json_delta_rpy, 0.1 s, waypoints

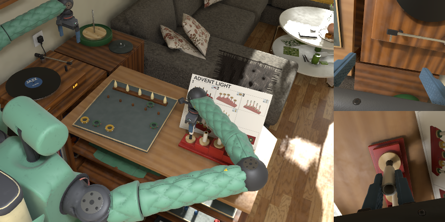R 746 -300 121, 0 0 -100, 100 3 0, 20. L 859 545 290, 0 0 -100, 0 100 0, 110. Camera -398 -708 1361, 66 32 -69, 49 -87 6

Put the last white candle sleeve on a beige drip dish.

{"right": {"position": {"x": -0.4, "y": -0.3, "z": -37.6}, "rotation": {"roll": 0.0, "pitch": 0.0, "yaw": 0.2}, "grip": 0.10}, "left": {"position": {"x": -0.2, "y": -0.6, "z": 0.4}, "rotation": {"roll": 0.1, "pitch": -0.1, "yaw": 0.0}}}
